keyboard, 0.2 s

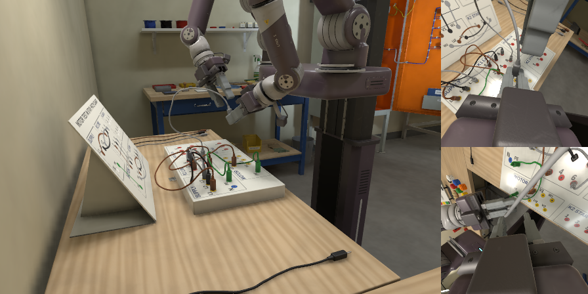R 9 140 907, 43 82 -38, -62 57 54, 40. L 33 193 869, -62 59 52, 64 -1 76, 12. Base. Camera 1210, -1 31 95, 100 3 0

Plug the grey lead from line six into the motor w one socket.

R> d3 r1 s7 i3 j2 L> x12
